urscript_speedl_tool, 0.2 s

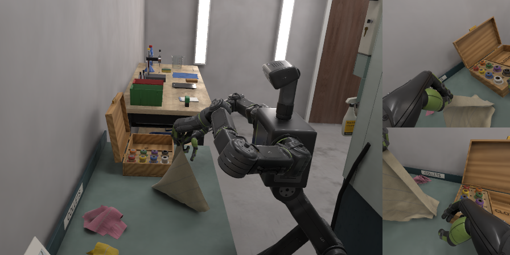R 28 692 1452, 3 82 -57, -99 -5 -13, 24, tips 15 27 124, 24 66 125, 6 66 125, -10 40 66, -22 39 59. L -12 523 1240, -21 96 21, 97 23 -12, 0, tips 14 -42 124, 22 -45 124, 6 -47 126, -10 -43 56, -22 -42 51. Base. Camera 792, 2 35 94, 100 -7 0

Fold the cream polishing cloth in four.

speedl(in_tool([0.000, 0.000, 0.000, 0.00, 0.00, 0.00]), a=5) # right
rq_move(191) # right
set_thumb([0.000, 0.000, 0.000]) # right
set_index([0.000, 0.000, 0.000]) # right
set_middle([0.000, 0.000, 0.000]) # right
set_ring([0.000, 0.000, 0.000]) # right
set_little([0.000, 0.000, 0.000]) # right
speedl(in_tool([0.061, -0.036, -0.077, 0.04, 0.01, 0.04]), a=5) # left
rq_move(255) # left
set_thumb([0.000, 0.000, 0.000]) # left
set_index([0.000, 0.000, 0.000]) # left
set_middle([0.000, 0.000, 0.000]) # left
set_ring([0.000, 0.000, 0.000]) # left
set_little([0.000, 0.000, 0.000]) # left
set_base([0.000, 0.000, 0.00])
